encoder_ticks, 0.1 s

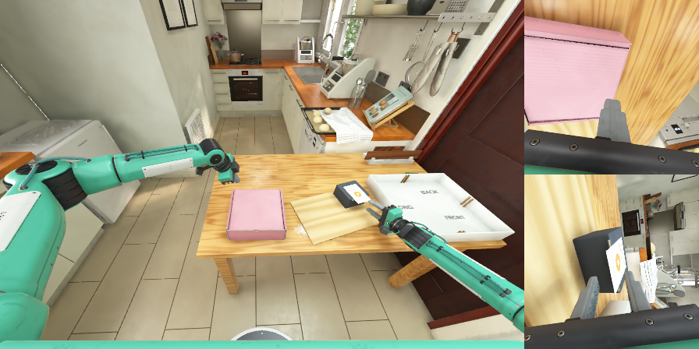R joints 6 61 -30 83 12 13 -43, 638 -503 98, 92 30 -26, 25 7 96, 36. L joints 83 36 -95 93 77 -58 -30, 683 107 225, 30 -29 -91, 95 4 30, 0. Torso joints 731. Base. Head 0 42. Camera 139 -2 749, 74 0 -67, 0 -100 0
2121,2743,1703,2989,2189,2192,1553,36,2996,2453,972,3103,2926,1389,1708,0,731,0,0,2048,2047,2526

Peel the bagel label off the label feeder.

2181,2726,1654,2952,2174,2194,1571,36,2996,2453,972,3103,2926,1389,1708,0,731,0,0,2048,2047,2526
